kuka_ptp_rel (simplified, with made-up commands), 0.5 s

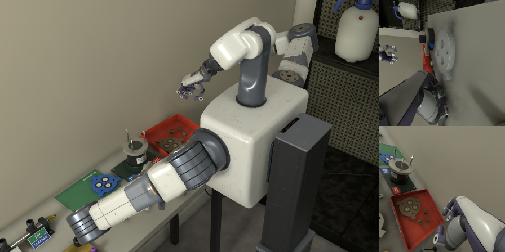R joints 99 73 -116 110 75 -37 18, 528 -320 183, 0 0 -100, 90 43 0, 15, tips 17 26 106, 17 68 108, 6 44 74, -10 40 66, -21 39 59. L joints 47 36 -95 104 -7 -30 8, 481 16 4, 71 -1 -71, 2 100 0, 6, tips 18 -32 106, 18 -61 108, 6 -43 68, -10 -40 60, -21 -40 54. Torso joints 767. Base. Camera -473 859 1227, 52 -60 -61, -76 -65 -1

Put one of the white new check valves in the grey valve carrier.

R: PTP_REL {A1 0.30, A2 0.12, A3 0.13, A4 0.13, A5 0.32, A6 -0.36, A7 -0.19}
L: PTP_REL {A1 6.68, A2 1.49, A3 -2.54, A4 6.32, A5 7.37, A6 -5.05, A7 0.25}
L: GRIP(0.0)
L: SET_index({index_x 0.6, index_y 0.9, index_z 0.1})
L: SET_middle({middle_x 0.0, middle_y -1.0, middle_z -4.1})
L: SET_ring({ring_x -0.8, ring_y -1.8, ring_z -3.4})
L: SET_little({little_x -1.0, little_y -0.9, little_z -2.6})
SET_torso({t1 -2.7})
